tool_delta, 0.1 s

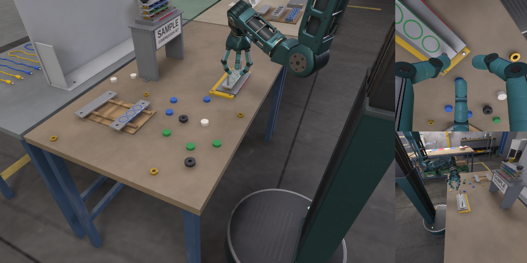R 143 519 979, 0 100 0, -20 0 -98, 35, tips 0 -25 153, 23 13 152, -23 13 152. Base. Camera 1442, -1 65 76, 100 2 0

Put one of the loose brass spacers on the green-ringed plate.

R514553501500500516492t500504498i495497498m505497498 B500500500
